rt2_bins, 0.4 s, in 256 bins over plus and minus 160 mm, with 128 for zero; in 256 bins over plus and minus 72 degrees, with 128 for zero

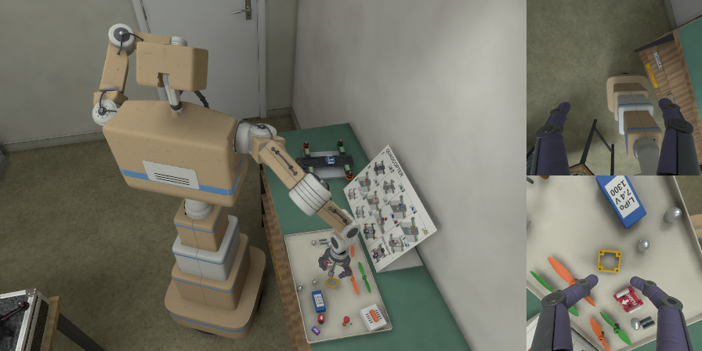R -167 -598 52, 0 1 -100, 24 97 1, 47, tips 0 -32 146, 0 32 146. L 383 144 279, 0 0 -100, 0 -100 0, 126, tips 0 75 146, 0 -74 147. Base. Camera -814 -511 1293, 64 17 -75, 25 -97 -1

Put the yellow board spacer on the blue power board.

0 113 126 117 128 128 127 160 128 128 128 128 128 128 128 128 128 128 128 128 0 128 128 128 128 128 128 128 128 128
